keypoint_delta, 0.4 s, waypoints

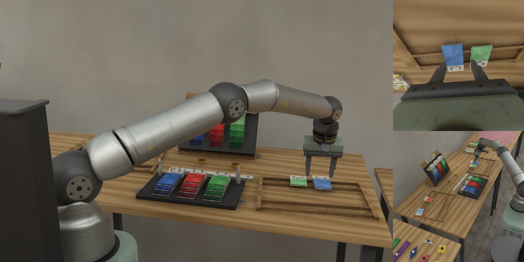R 382 480 1168, 4 96 26, -98 -1 18, 60. Base. Camera 533, 0 28 96, 100 1 0

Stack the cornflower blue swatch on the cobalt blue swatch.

R511501499503499503503501503 B500500500
